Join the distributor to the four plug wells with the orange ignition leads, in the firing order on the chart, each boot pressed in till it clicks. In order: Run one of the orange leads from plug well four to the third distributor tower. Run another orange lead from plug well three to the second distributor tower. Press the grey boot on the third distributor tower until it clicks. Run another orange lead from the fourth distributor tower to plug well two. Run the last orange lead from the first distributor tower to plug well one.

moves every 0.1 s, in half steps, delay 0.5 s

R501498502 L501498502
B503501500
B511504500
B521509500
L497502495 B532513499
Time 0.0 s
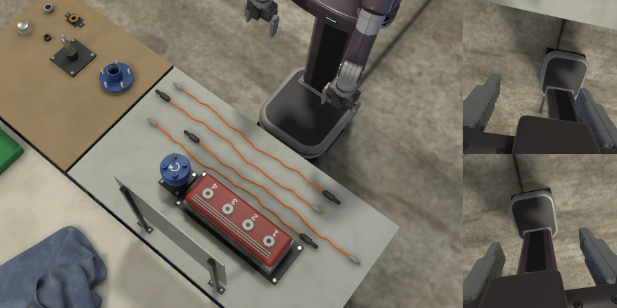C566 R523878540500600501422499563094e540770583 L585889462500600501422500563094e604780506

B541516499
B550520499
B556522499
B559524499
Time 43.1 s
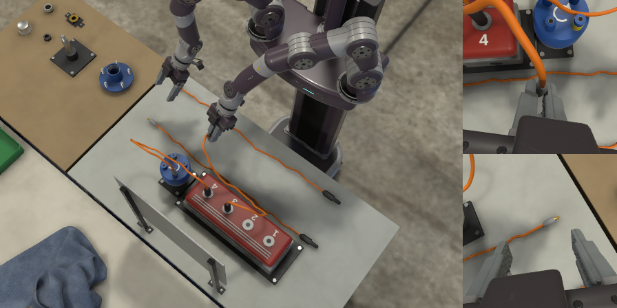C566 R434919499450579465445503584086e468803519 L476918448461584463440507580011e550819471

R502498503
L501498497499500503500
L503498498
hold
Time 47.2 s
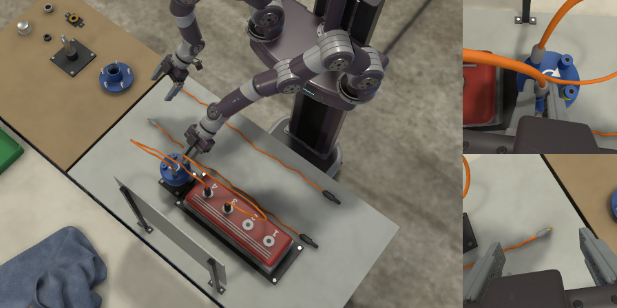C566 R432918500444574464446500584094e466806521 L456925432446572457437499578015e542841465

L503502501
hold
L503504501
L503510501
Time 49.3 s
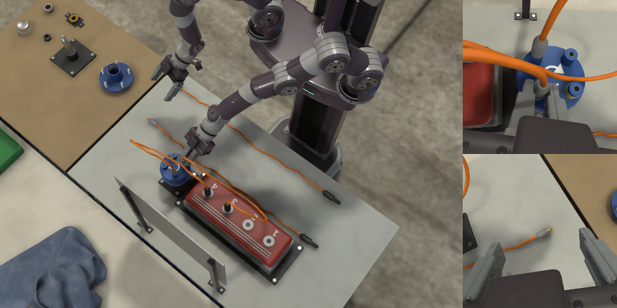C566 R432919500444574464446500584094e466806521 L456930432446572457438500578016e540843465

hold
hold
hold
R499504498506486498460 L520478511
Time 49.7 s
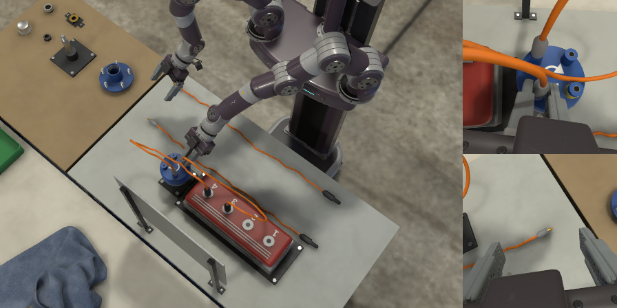C566 R432918500444574464446500584094e466806521 L456930432446572457438499578031e541843465

R498510497510470498460 L538458527499500498500
R495512496515460497472 L558448545496506488500
R493516497518456497500 L571452558495512475521
R491518497520454498500 L585466570492518464500
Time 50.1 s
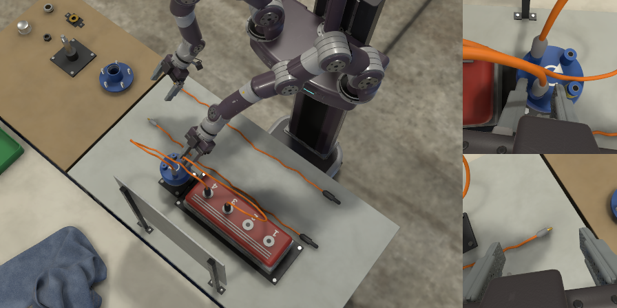C566 R432918500444574464446500584094e466806521 L456929432446572458438499578031e541843465

R488520494523454498500 L598482571492520460500
R487522492526456499500 L611498545491520455500
R489522491528458498500 L621510506493520454500
R489520491530460498500 L620518466493518454500
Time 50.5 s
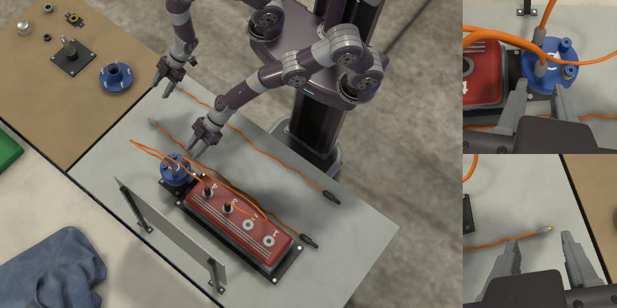C566 R431921499454578459429494570052e465806524 L465921439448575458441504580031e546834467

R489520491533462502500 L611520435493518454500
R490520492536464502500 L600520416494518453500
R490520492537466504500 L594518408494518453500
R488522494539468507500 L593518406495518455500e472492442
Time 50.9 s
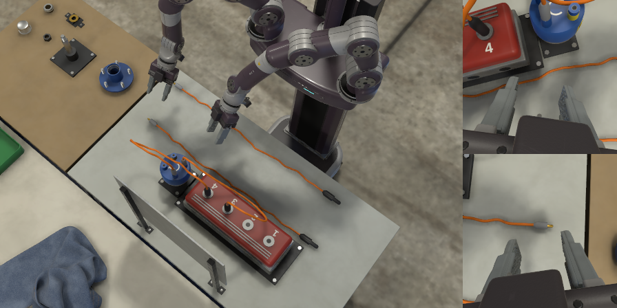C566 R428926498469586460410486540052e461808524 L485918451465584460457524587052e551817473

R491522494542468508500 L593518406495518455500
R494520495542470508500 L593518406495518455500
R494520495543472509500 L590520406495518455500
R492520496542472512500 L590524406496520456500
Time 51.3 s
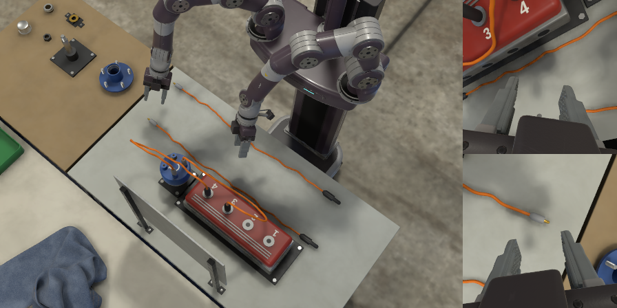C566 R425931497478594475402479508052e459810517 L507922437488591459481538590052e551811467

R494522495542472512500 L589530407498522458500
R495522493542474512500 L586536409498522458500
R495524493544474514500 L582540411498524458500
R497524495544474514500 L582546411499526460500
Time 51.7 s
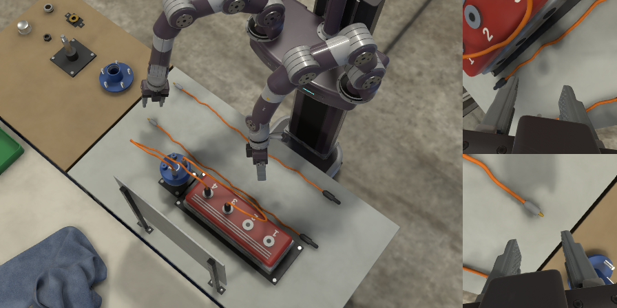C566 R422936496476597499405476479052e461815507 L526926417512590458507542591052e547810454

R499524496542474512500 L579550414500528461500
R501522497542474512500 L574552420500528461500
R501520497541472513500 L566550430501528463500
R502516499535476512500 L552540445501526466500
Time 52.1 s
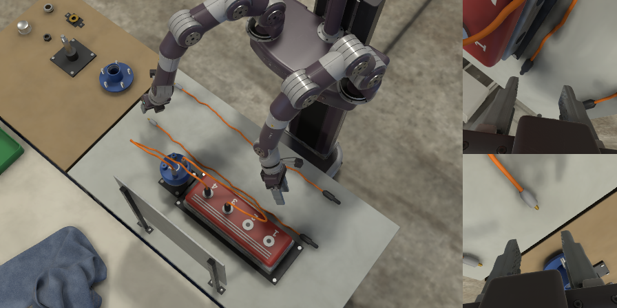C566 R420941494466591522414480453052e464824497 L544934398531583454533535587052e547819440

R502512499528480509500 L538528459501522473500
R503506501518490505500 L520514479499514484500
R502502503506496501500
R502500503 L503498501
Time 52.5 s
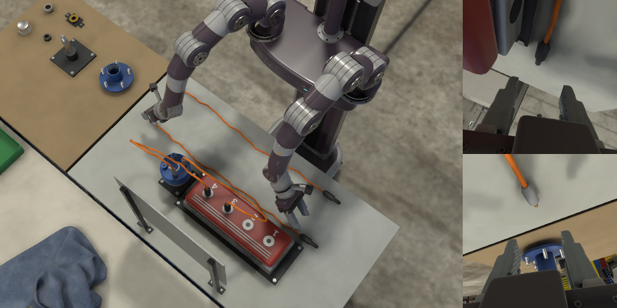C566 R418946493452578541427491432052e468836487 L559945380544574449558520579052e550834428

L503498501500500500500
hold
hold
R507480495486502497484
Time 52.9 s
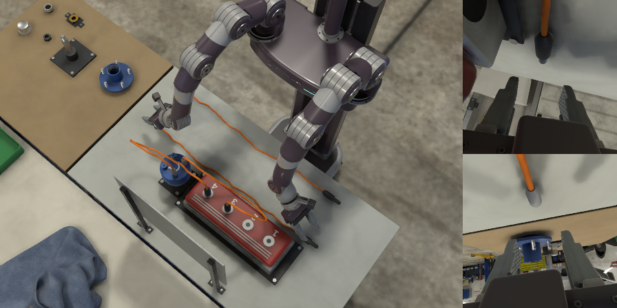C566 R418948493443567548436500423052e472845483 L566950373549567443570509571052e552845422

R515458490471506496500
R522438482458508492500
R528428478453510489500
R533426470452512487500
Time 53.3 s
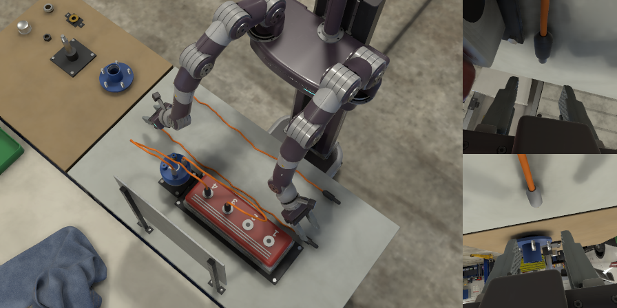C566 R418949493443567547437500423052e472846483 L566950373549566443570509571052e552845422

R534430462450514488500
R536438453452514487500
R540444448451514485500
R542452442451516483500
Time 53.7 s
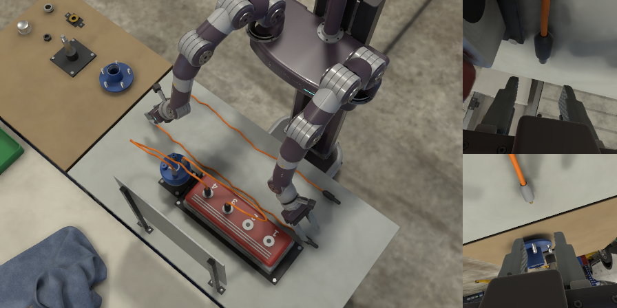C566 R421940490447578532433485427036e472833486 L566950373549566443570509571052e552845422

R544460438452516480500
R544466433454516479500
R542472430454514476500
R540476428456514472500
